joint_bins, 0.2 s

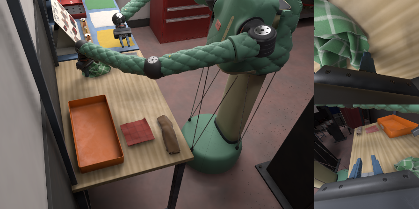R joints 54 73 -70 112 -35 51 -86, 649 -288 1006, 0 93 -36, 100 0 0, 28. L joints 76 -5 -89 48 77 -82 8, 920 -231 864, 1 0 -100, 72 70 0, 0. Torso joints 733. Base. Camera 966 1176 2011, -25 -65 -72, -95 31 5

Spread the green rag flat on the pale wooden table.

128 128 128 128 128 128 128 65 128 128 128 128 128 128 128 0 128 128 128 128
